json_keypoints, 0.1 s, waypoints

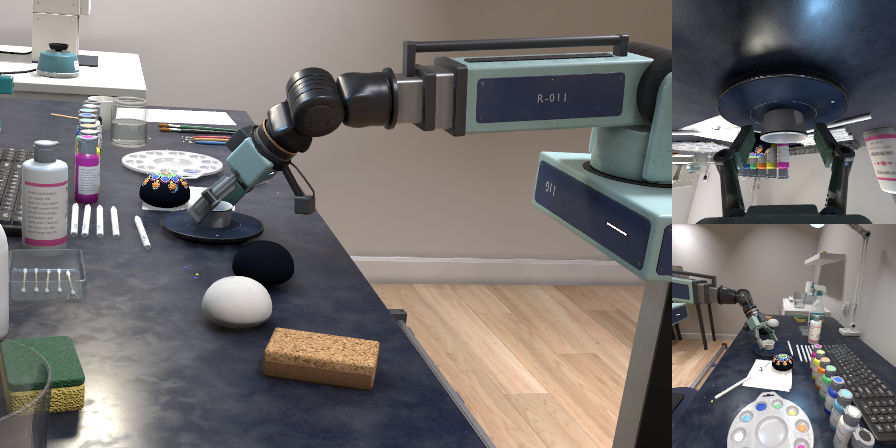R 666 -88 36, 52 -37 -77, 58 81 0, 74. Camera 822 1215 419, -24 -93 -29, -97 22 10
{"arm": {"points": [603.7, -43.3, 128.3, 638.1, -126.5, 36.0, 693.2, -50.0, 35.8]}}

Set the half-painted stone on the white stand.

{"arm": {"points": [602.6, -47.9, 148.4, 631.5, -139.5, 56.0, 698.3, -44.7, 55.8]}}
